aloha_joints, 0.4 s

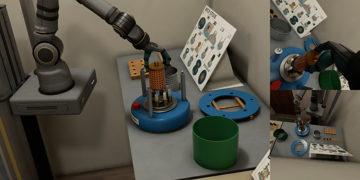R joints -9 7 -26 117 48 37 -75, 480 -38 214, 0 0 -100, 91 42 0, 51, tips 13 4 105, 20 68 106, 5 68 105. Torso joints 566. Base. Camera 613 -1189 734, -17 87 -46, 99 14 -10
[-0.155, 0.125, -0.454, 2.035, 0.831, 0.640, -1.306, 0.64, 0.013, 0.004, 0.105, 0.020, 0.068, 0.106, 0.005, 0.068, 0.105, 0.566, 0.000, 0.000, 0.000]

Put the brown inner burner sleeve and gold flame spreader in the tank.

[-0.145, 0.148, -0.438, 2.066, 0.899, 0.594, -1.385, 0.46, 0.014, 0.022, 0.103, 0.019, 0.058, 0.104, 0.005, 0.060, 0.104, 0.566, 0.000, 0.000, 0.000]
